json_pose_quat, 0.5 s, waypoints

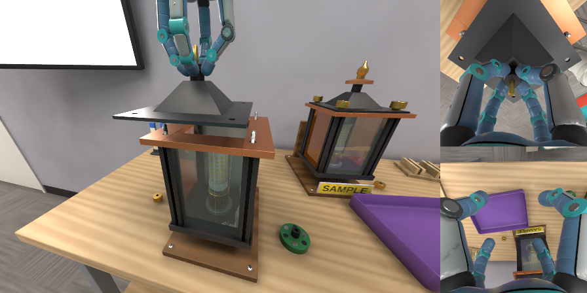R 275 -327 1096, 1 -1 -100, 76 65 0, 78, tips 0 -46 123, 45 0 123, 0 46 123, -46 0 123. L 380 86 1090, 3 1 -100, -6 -100 -2, 12, tips 0 12 122, 14 0 122, 0 -14 122, -12 0 122. Base. Head 10 24. Camera 168 16 1073, 90 16 -41, 18 -98 0
{"right": {"position": [0.275, -0.327, 1.096], "rotation": [0.006, 0.420, 0.908, -0.001], "gripper": 0.078, "thumb": [0.000, -0.046, 0.123], "index": [0.045, 0.000, 0.123], "middle": [0.000, 0.046, 0.123], "ring": [-0.046, 0.000, 0.123]}, "left": {"position": [0.380, 0.086, 1.090], "rotation": [0.008, -0.999, 0.031, -0.017], "gripper": 0.012, "thumb": [0.000, 0.012, 0.122], "index": [0.014, 0.000, 0.122], "middle": [0.000, -0.014, 0.122], "ring": [-0.012, 0.000, 0.122]}, "base": [0.000, 0.000, 0.000], "head": [0.178, 0.422]}

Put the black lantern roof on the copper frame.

{"right": {"gripper": 0.077, "thumb": [0.000, -0.045, 0.123], "index": [0.046, 0.000, 0.124], "middle": [0.000, 0.047, 0.123]}, "left": {"position": [0.399, 0.062, 1.080], "rotation": [0.007, -0.999, 0.029, -0.017], "gripper": 0.000, "thumb": [0.000, -0.018, 0.097], "index": [-0.026, -0.002, 0.083], "middle": [0.001, 0.028, 0.080], "ring": [0.024, -0.003, 0.089]}, "head": [0.177, 0.422]}
